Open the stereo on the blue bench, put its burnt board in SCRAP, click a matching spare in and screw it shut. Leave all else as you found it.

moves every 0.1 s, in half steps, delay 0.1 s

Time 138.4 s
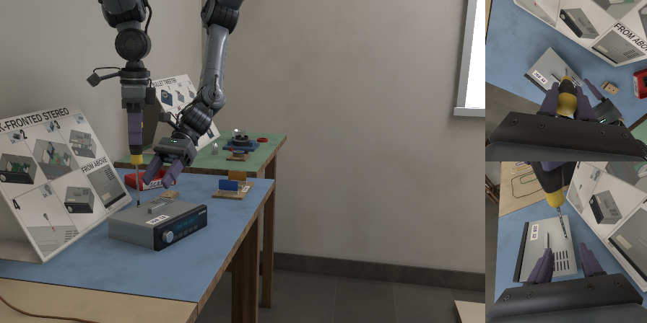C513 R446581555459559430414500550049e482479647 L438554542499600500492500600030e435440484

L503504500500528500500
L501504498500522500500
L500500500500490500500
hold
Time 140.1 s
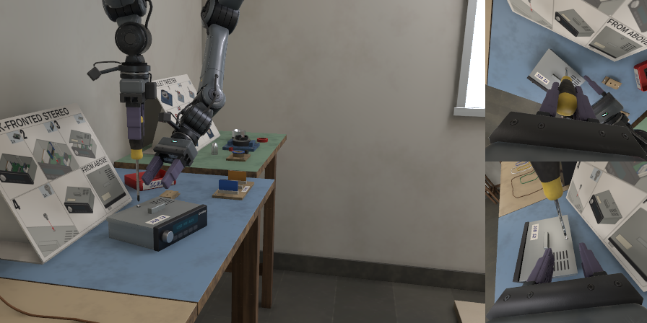C513 R446581555459559430414500550049e482479647 L438551542499600500499500600030e434437483

R513484512496496502506 L508476506506502499500
R530468527492494504500 L518454516514502498500
R540456543489490504500 L544466541535506494500
R550448547486488505500 L574488561553512490500
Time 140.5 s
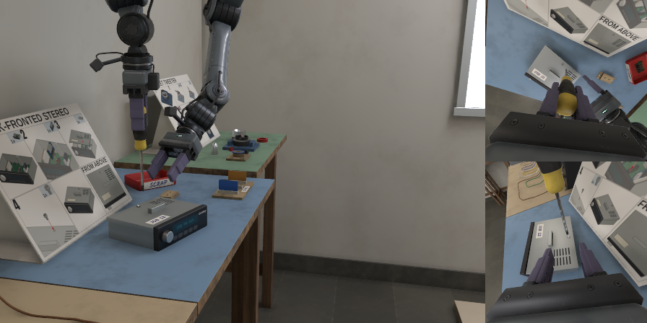C513 R450576559461555427412500547052e484477652 L441544546500600509501491600030e433435480

R553442550486486505500 L587508570563514490500e522552417
R554440551485486506500 L586522572564512491500
R553440552485486506500 L581534568563510492500
R559442552484486505500 L579544562559510494500
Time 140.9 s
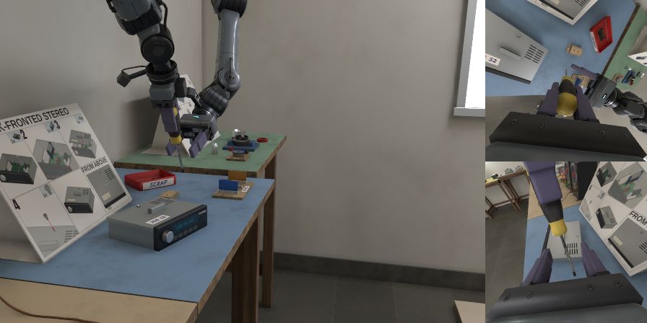C513 R461563571466546418408501538055e489467665 L460547561510585551508448585029e438446464

R555440554484486505500 L571552556555508496500
R553440552485486506500 L563554550552506497500
R557448548482486507500 L551546538541506498500
R555462536482486507500e532476521 L538534526530504500500
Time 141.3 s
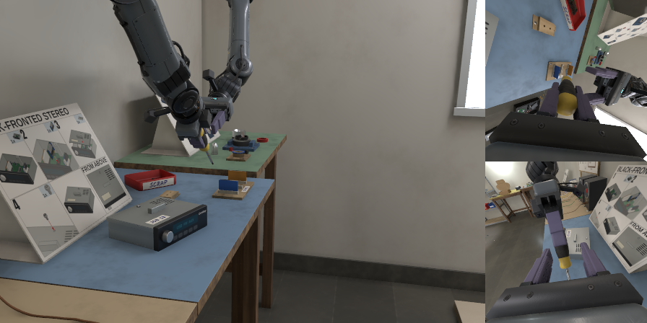C513 R474550583474535410404501528055e496456675 L474558573516558580510419557029e451467459

R532492511489490504500e518504503 L518518513
R510520487493494502500 L506506502504500501500
R499518482
R499506494
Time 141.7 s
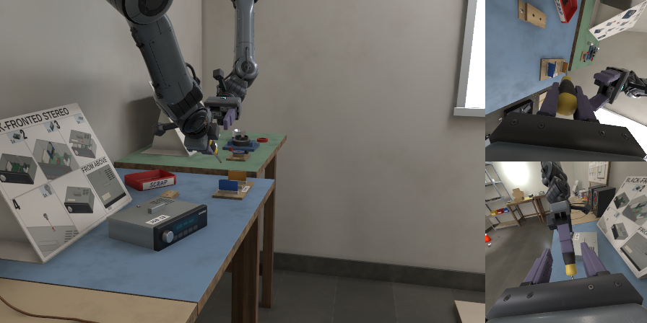C513 R480550584479527406402500522055e500456676 L478561576517550585512414549029e457475461

hold
hold
R496514485
R493526470
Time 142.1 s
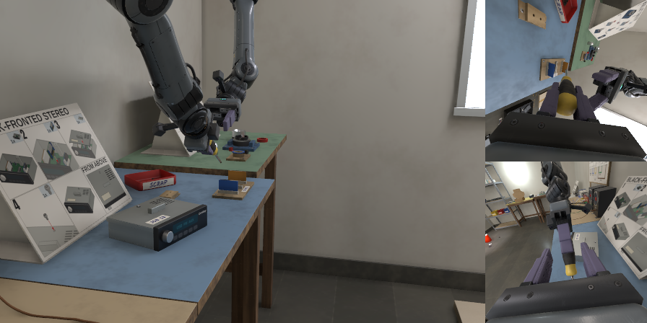C513 R479551584479527406402500522055e499457676 L478561576517550585512414549029e457475461

R492530461
R492530464499498502500 L500500500
R492530467
R493526470
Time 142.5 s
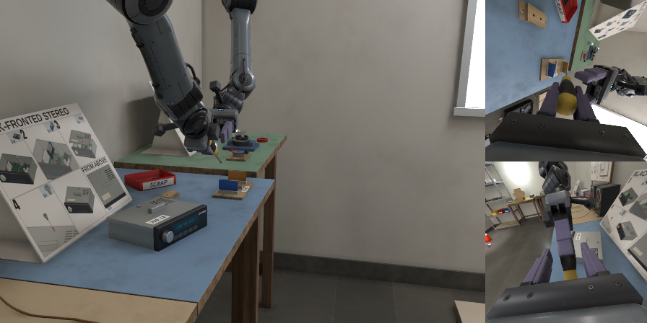C513 R478557576480526406402500521055e497464670 L478561576517550585512414549029e457475461

R496516482
hold
hold
R499500502500500500460
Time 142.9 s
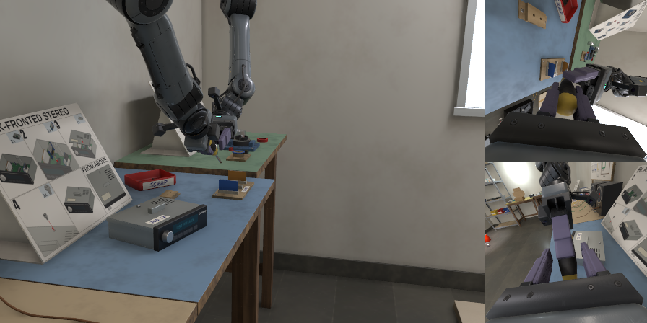C513 R477560572479526406402500521055e496469666 L478561576517550585511414549029e457475461

R500500500500500500460
R500500500500500500460
hold
R500500500500500500460
R500500500500500500490
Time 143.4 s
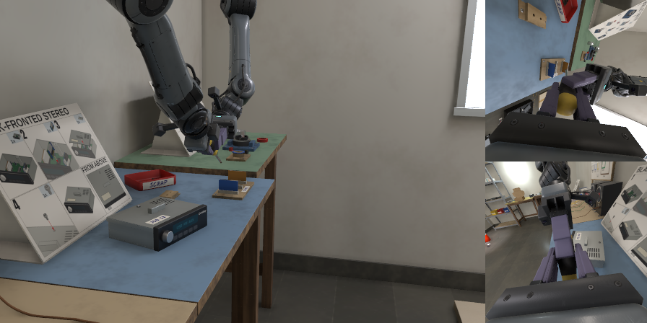C513 R477560572479526406402500521033e496468667 L478561576517550585511414549029e457475461

R500500500500500500490
R500500500500500500490
hold
hold
hold
hold
L500500500500500500521
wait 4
R500498500
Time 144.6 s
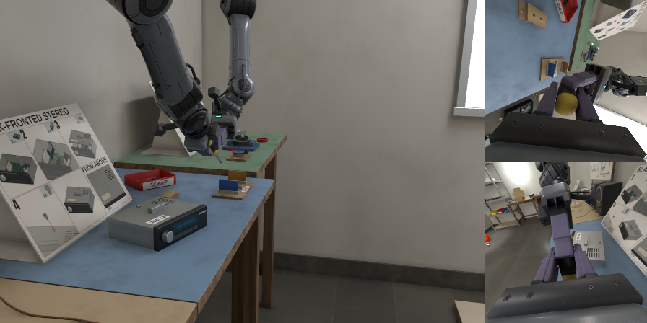C513 R477560572479526406402500521033e496469666 L478561576517550585512414549043e457475461

hold
hold
L497492488
L492478461e503486452
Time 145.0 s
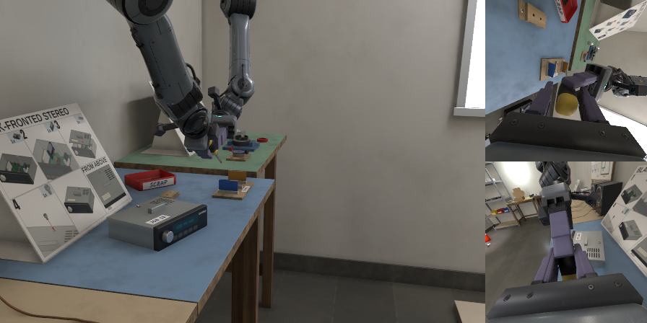C513 R477560572479526406402500521033e496468667 L478561576517550585512414549050e457475461

L485462434e504470425
L482452417498500499500e495450416
R495506514504500501500 L480446410492500501500e494436415
R488518539511500498500 L481444408482500504500e504432411
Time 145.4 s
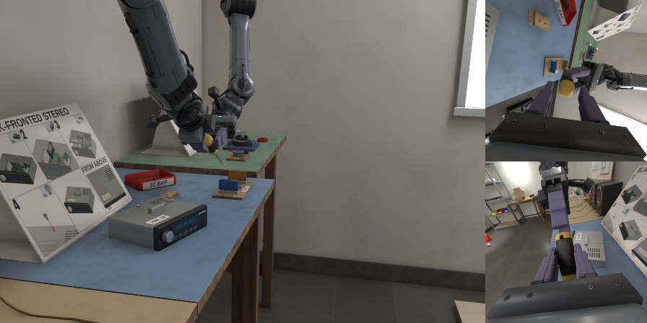C513 R477560572479526406402500521033e496468667 L475554563517551584511414550050e457468447

R481528566518500496500 L484448421478500503500e505434426
R476536585522500494500 L487460440479500504500e502446451
R474540595525498494500 L492474464486502502500
R472542597528498493500 L496490485493502500500
